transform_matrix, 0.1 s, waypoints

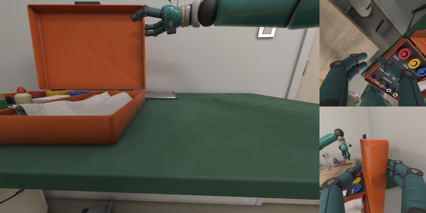R 618 181 1178, 4 100 -4, 99 -4 -9, 50, tips 0 -34 145, 12 33 147, -12 34 147. L 365 615 1069, -1 0 -100, 76 -65 -1, 25, tips 0 22 145, 12 -20 147, -12 -20 147. Base. Head 12 14. Camera 190 19 981, 95 19 -25, 20 -98 0
right matrix: 0.093 0.995 0.041 0.618 0.032 -0.045 0.998 0.181 0.995 -0.092 -0.036 1.178; gripper: 0.050; thumb: 0.000 -0.034 0.145; index: 0.012 0.033 0.147; middle: -0.012 0.034 0.147
left matrix: 0.647 0.762 -0.010 0.365 0.762 -0.647 -0.004 0.615 -0.009 -0.005 -1.000 1.069; gripper: 0.025; thumb: 0.000 0.022 0.145; index: 0.012 -0.020 0.147; middle: -0.012 -0.020 0.147
base: 0.000 0.000 0.000
head: 0.202 0.248

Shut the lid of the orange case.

right matrix: 0.082 0.996 0.031 0.616 0.031 -0.034 0.999 0.180 0.996 -0.081 -0.034 1.178; middle: -0.012 0.033 0.147
left matrix: 0.647 0.762 -0.010 0.365 0.762 -0.647 -0.003 0.615 -0.009 -0.005 -1.000 1.069; thumb: 0.000 0.021 0.145; middle: -0.012 -0.021 0.147
head: 0.195 0.250
